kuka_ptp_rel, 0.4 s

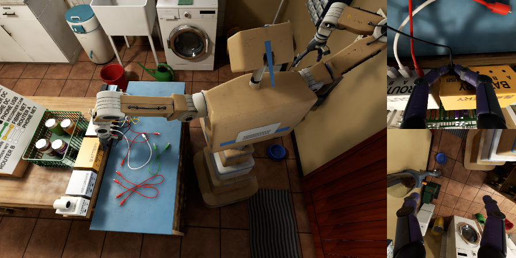R joints 10 131 7 129 -73 42 44, 227 -440 265, 0 0 -100, 0 100 0, 126, tips 0 -74 146, 0 74 147. L joints 6 120 -72 98 -20 6 74, 120 735 59, 7 29 -95, -96 29 2, 8, tips 0 13 145, 0 -12 146. Torso joints 568. Base. Camera -453 344 1077, 47 -9 -88, -24 -97 -3

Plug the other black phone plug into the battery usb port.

L: GRIP(0.0)
